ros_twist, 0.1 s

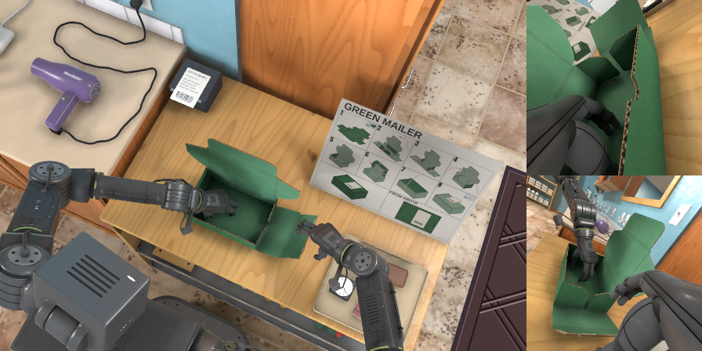R 429 -245 913, -6 34 -94, 49 83 27, 66, tips 13 -1 104, 20 77 105, 5 78 105, -8 34 56, -18 33 50. L 436 11 795, 0 0 -100, -60 80 -1, 46, tips 12 -10 104, 20 -69 106, 5 -68 105, -8 -34 55, -18 -33 50. Base. Camera 86 -252 2230, 33 13 -94, 41 -91 2

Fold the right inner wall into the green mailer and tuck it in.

right_twist: {linear: {x: 0.007, y: -0.115, z: -0.043}, angular: {x: -0.16, y: -0.53, z: 0.47}}
right_gripper: {position: 0.053}
right_thumb: {thumb_x: 0.000, thumb_y: 0.090, thumb_z: 0.012}
right_index: {index_x: 0.000, index_y: -0.055, index_z: 0.007}
right_middle: {middle_x: 0.000, middle_y: -0.047, middle_z: 0.000}
right_ring: {ring_x: 0.003, ring_y: 0.005, ring_z: -0.024}
right_little: {little_x: 0.011, little_y: -0.004, little_z: -0.017}
left_twist: {linear: {x: 0.000, y: 0.000, z: 0.000}, angular: {x: 0.00, y: 0.00, z: 0.00}}
left_gripper: {position: 0.049}
left_thumb: {thumb_x: 0.000, thumb_y: 0.000, thumb_z: 0.000}
left_index: {index_x: 0.010, index_y: 0.017, index_z: -0.005}
left_middle: {middle_x: 0.000, middle_y: 0.000, middle_z: 0.000}
left_ring: {ring_x: 0.000, ring_y: 0.000, ring_z: 0.000}
left_little: {little_x: 0.000, little_y: 0.000, little_z: 0.000}
cmd_vel: {linear: {x: 0.000, y: 0.000}, angular: {z: 0.00}}
